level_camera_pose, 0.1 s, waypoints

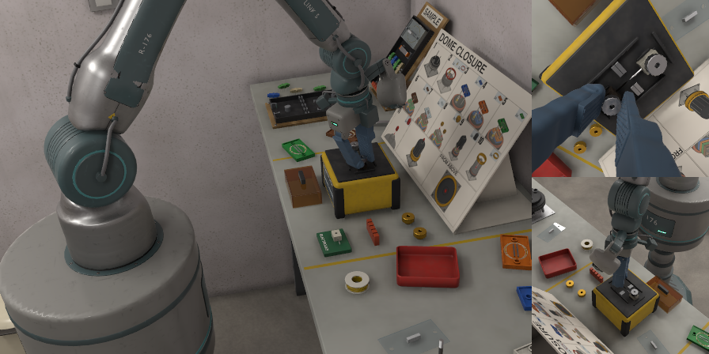R 137 690 1141, 15 98 13, 76 -20 62, 19. Camera 806, -6 53 84, 99 10 0
R534672535515598513576480562019

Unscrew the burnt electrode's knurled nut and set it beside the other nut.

R534672536509598518544480587000
